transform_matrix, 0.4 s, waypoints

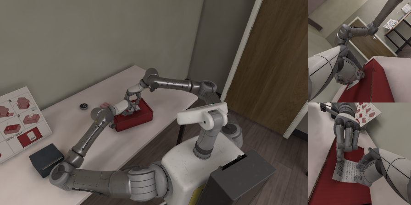R 681 -29 876, 1 0 -100, 41 91 1, 24, tips 16 33 134, 25 74 135, 7 72 135, -12 71 132. L 607 10 885, 21 -65 -73, -2 74 -67, 4, tips 16 -36 135, 17 -65 135, 7 -47 80, -11 -44 71. Base. Camera -258 470 1748, 64 -45 -62, -52 -85 9
right matrix: -0.914 0.405 0.006 0.681 0.406 0.914 0.005 -0.029 -0.004 0.007 -1.000 0.876; gripper: 0.024; thumb: 0.016 0.033 0.134; index: 0.025 0.074 0.135; middle: 0.007 0.072 0.135; ring: -0.012 0.071 0.132
left matrix: -0.978 -0.024 0.207 0.607 -0.157 0.740 -0.654 0.010 -0.138 -0.672 -0.727 0.885; gripper: 0.004; thumb: 0.016 -0.036 0.135; index: 0.017 -0.065 0.135; middle: 0.007 -0.047 0.080; ring: -0.011 -0.044 0.071
base: 0.000 0.000 0.000

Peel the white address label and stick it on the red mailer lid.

right matrix: -0.913 0.407 0.000 0.682 0.407 0.913 -0.002 -0.032 0.000 -0.002 -1.000 0.864; gripper: 0.029; thumb: 0.015 0.027 0.134; index: 0.025 0.070 0.135; middle: 0.006 0.073 0.136; ring: -0.012 0.072 0.132
left matrix: -0.978 -0.027 0.207 0.604 -0.158 0.741 -0.652 0.026 -0.136 -0.670 -0.729 0.887; gripper: 0.003; thumb: 0.017 -0.038 0.135
